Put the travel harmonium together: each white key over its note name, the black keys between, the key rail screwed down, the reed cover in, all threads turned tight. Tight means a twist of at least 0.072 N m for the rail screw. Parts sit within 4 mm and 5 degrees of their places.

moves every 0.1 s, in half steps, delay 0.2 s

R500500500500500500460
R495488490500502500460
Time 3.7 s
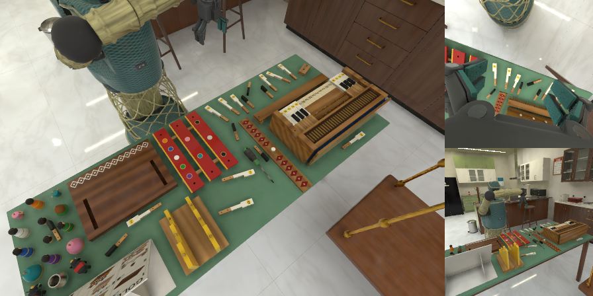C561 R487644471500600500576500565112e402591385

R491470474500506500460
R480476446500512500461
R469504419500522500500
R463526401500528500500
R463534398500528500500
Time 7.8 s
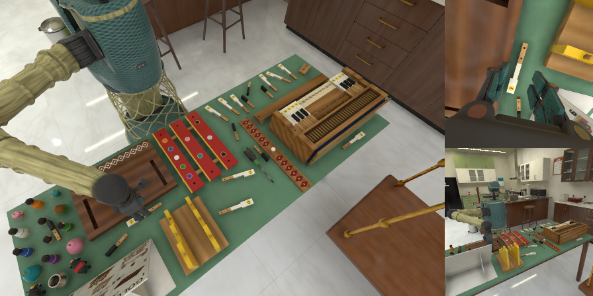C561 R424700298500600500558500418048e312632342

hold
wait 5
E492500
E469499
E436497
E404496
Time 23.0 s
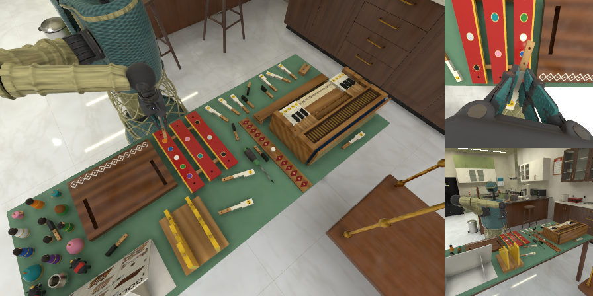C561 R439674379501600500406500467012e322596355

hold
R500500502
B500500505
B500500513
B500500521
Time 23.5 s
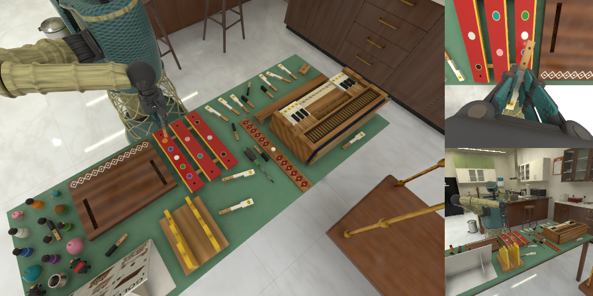C561 R439673380501600500406501467012e322596356

R504500502 B500500530
B500500539
B500500546
R502500502 B500500553
B500500560
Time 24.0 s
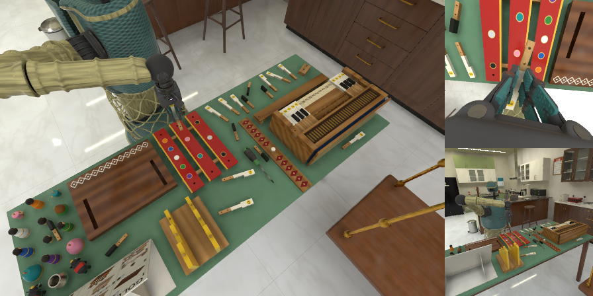C561 R454674389501600500410501457012e338596353

B500500566
R502498502 B500500571
B500500575
B500500578
B500500580
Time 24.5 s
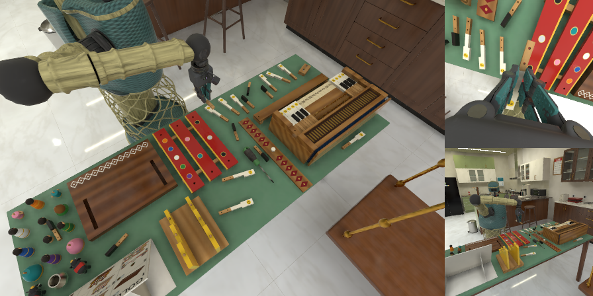C561 R483673416500600500423501436012e377596352

B500500581
R501500503 B500500581
B500500580
B500500578
B500500575
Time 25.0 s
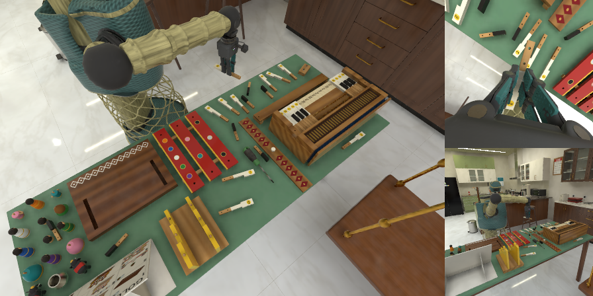C561 R508673458500600500446501416012e426596364

B500500571
R499500499 B500500566
B500500560
B500500554
B500500547
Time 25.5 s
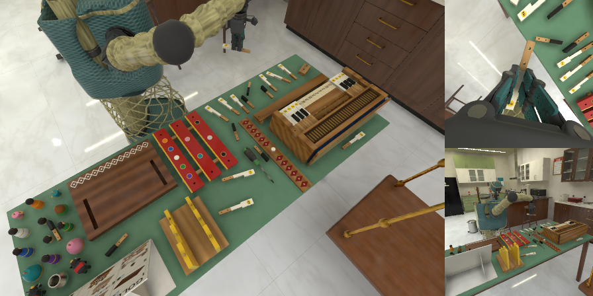C561 R518674500500600500471500404012e466596388

R500498500 B500500539
R499498498 B500500530
B500500521
R499500498 B500500513
R501500497 B502500505
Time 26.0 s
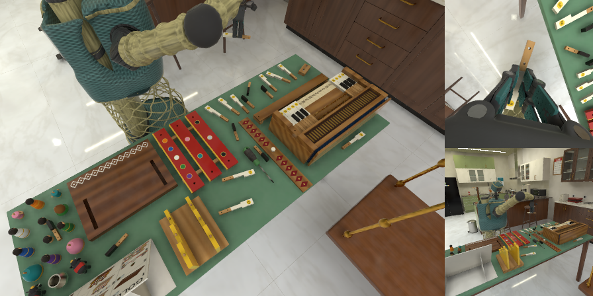C561 R519673523500600500486500401012e486596407

B509500500
R500500500 B521500499
B533500499
B544500499
B553500500
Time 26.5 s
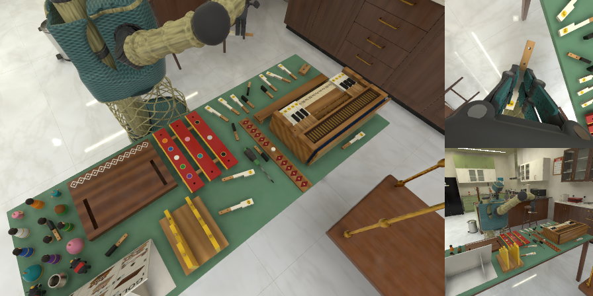C561 R525673527501600501487501401012e493596411

B559500500
B561500500
B561500500
B557500500
B550500500
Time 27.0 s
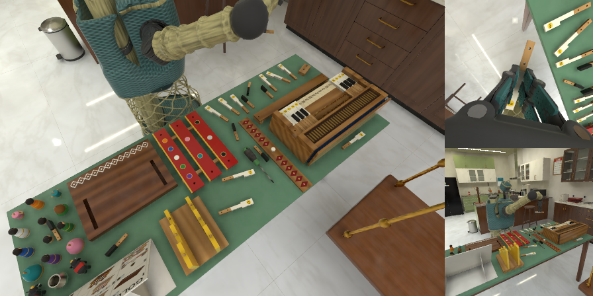C561 R555674534500600501487501401012e521596418

B541500500
B530500500
B516500500
B505500498
B500500490
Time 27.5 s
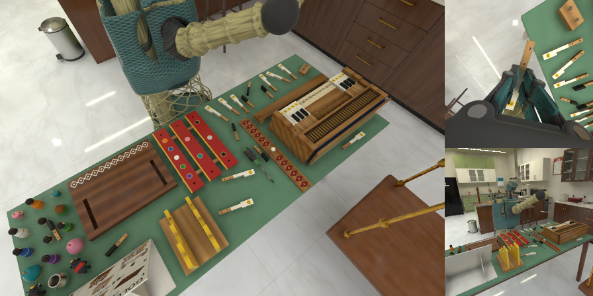C561 R577674540500600501487501401012e545596424

B500500479
R501500497 B500500468
B499500457
R499498498500502500500 B499500447
R497498499 B499500440
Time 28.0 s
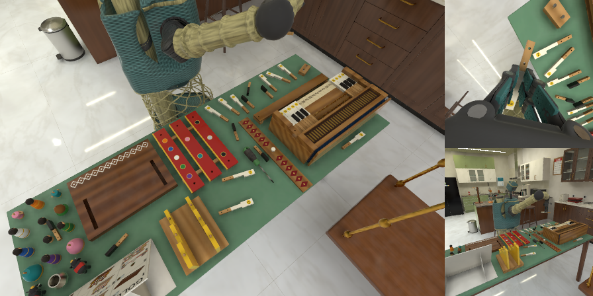C561 R577674528500600500480500402012e540596417

R499500498 B500500433
B500500428
B500500424
B500500423
B500500423
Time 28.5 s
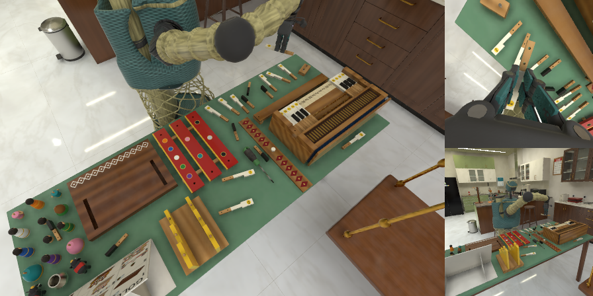C561 R571674488500600501455501410012e509596392

B500500424
B500500427
B500500432
B500500439
B500500447
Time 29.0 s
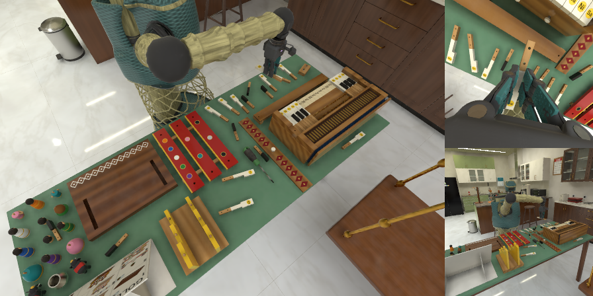C561 R552673447500600501432501427012e465596372

R501500503 B500500456
B500500466
R503500503 B500500477
B500500489
R503500503
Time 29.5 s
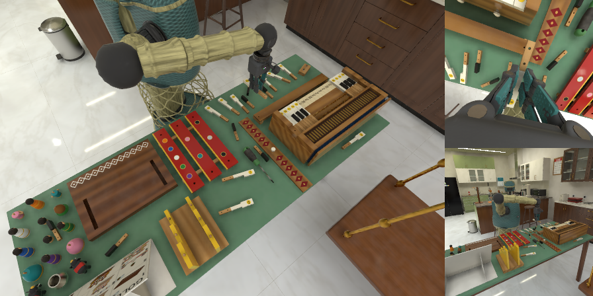C561 R536673425501600500420501440012e434596366

hold
hold
hold
E503500
E520499
E549498
